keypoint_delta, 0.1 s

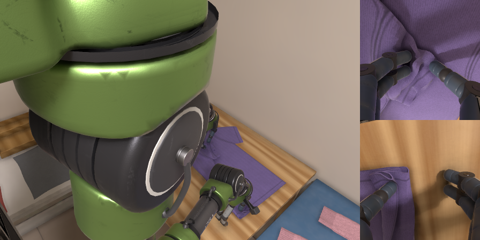R 210 798 512, 1 100 0, -81 1 -59, 63, tips 0 -41 146, 12 40 147, -12 40 147. L 145 795 847, 0 100 0, 70 0 71, 24, tips 0 21 146, 12 -20 146, -12 -20 147. Base. Camera 819, 3 63 78, 100 -5 0

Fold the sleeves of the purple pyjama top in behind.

R500501500496499497504499503t500500500m500501500 L500500500486500486514500514t500484494i500512496m500512496 B500500500
